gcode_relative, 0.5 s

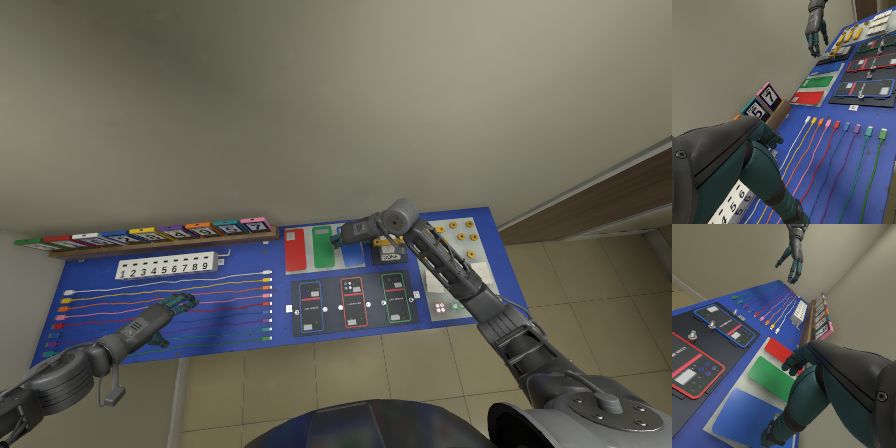R 412 -90 115, 6 2 -100, 7 100 3, 85, tips 15 -3 125, 24 97 126, 7 97 125, -10 40 66. L 252 414 156, 0 0 -100, -82 57 0, 96, tips 15 12 123, 21 -106 124, 4 -106 125, -13 -107 122. Base. Head -9 69. Camera 215 -8 818, 36 -5 -93, -15 -99 0

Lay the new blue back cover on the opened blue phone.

T1 G91 G1 X26.1 Y-4.8 Z-57.4 A-0.2 B-1.3 C7.2 S86.2
